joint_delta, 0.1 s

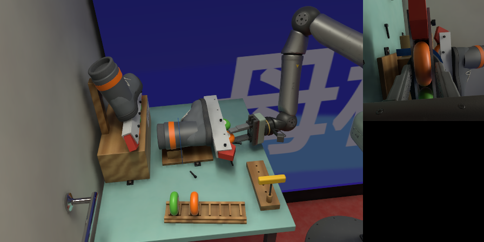R joints 57 69 27 126 125 76 66, 549 -109 95, 97 24 1, -1 0 100, 34. Torso joints 583. Base. Camera 750 792 833, -2 -81 -58, -99 8 -7

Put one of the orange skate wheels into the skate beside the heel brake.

R500500500500500500500502 B500500500
